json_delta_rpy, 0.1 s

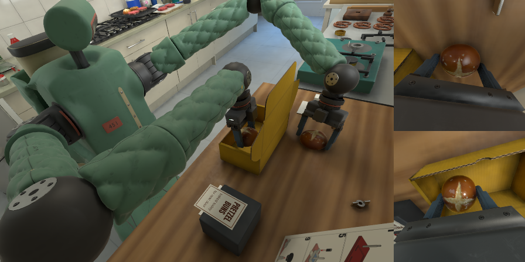R 586 173 897, 17 0 -99, 0 100 0, 72. L 762 319 839, -9 -34 -94, 97 -25 0, 92. Base. Camera 824 -295 1402, -53 54 -66, 79 59 -15

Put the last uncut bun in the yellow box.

{"right": {"position": {"x": 1.4, "y": 0.2, "z": -9.6}, "grip": 0.65}, "left": {"position": {"x": 0.2, "y": 0.5, "z": 0.0}, "grip": 0.65}}
